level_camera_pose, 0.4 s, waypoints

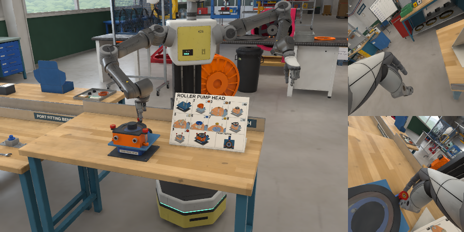R -202 624 1629, 0 100 0, -25 0 97, 14, tips 15 30 133, 18 73 136, 7 48 67, -12 47 60. L 656 478 1771, -1 100 0, -18 0 98, 24, tips 14 -23 134, 16 -79 135, 7 -47 80, -11 -44 72. Base. Camera 1638, -1 35 93, 100 2 0
R449656657500600500475500597014t500500500i500500500m500500500r500500500 L664620693499600500482500598024t500500500i500500500m500500500r500500500 B500500500

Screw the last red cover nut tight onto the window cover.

R449656657500600500477500597028t498490501i499509500m500499509r500499507 Lt500500501i500500499m500500501
